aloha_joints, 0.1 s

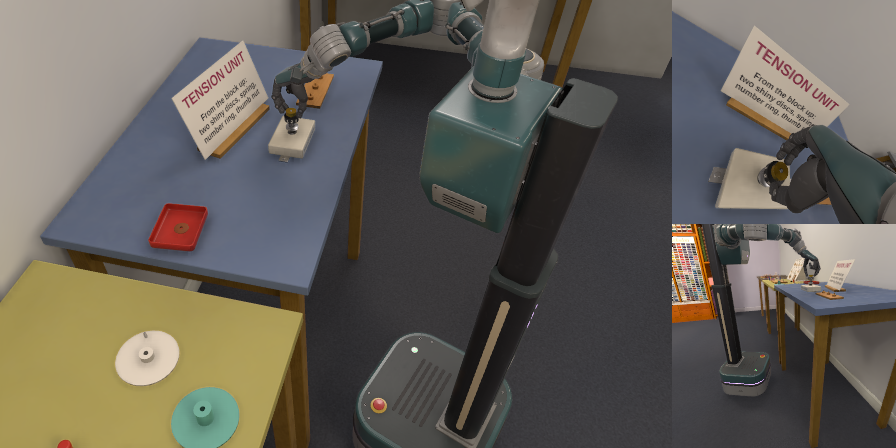R joints 86 46 -90 114 51 -76 73, 553 -96 977, -1 0 -100, 100 0 -1, 31, tips 15 24 124, 24 70 125, 7 70 125, -10 41 65, -22 40 58. Torso joints 699. Base. Camera -176 835 1798, 37 -59 -72, -84 -55 1
[1.499, 0.810, -1.563, 1.995, 0.898, -1.326, 1.267, 0.33, 0.015, 0.024, 0.124, 0.024, 0.070, 0.125, 0.007, 0.070, 0.125, -0.010, 0.041, 0.065, -0.022, 0.040, 0.058, 0.699, 0.000, 0.000, 0.000]

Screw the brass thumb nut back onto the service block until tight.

[1.497, 0.784, -1.560, 1.946, 0.919, -1.273, 1.187, 0.33, 0.015, 0.023, 0.124, 0.024, 0.070, 0.125, 0.007, 0.070, 0.125, -0.010, 0.041, 0.066, -0.022, 0.040, 0.059, 0.699, 0.000, 0.000, 0.000]
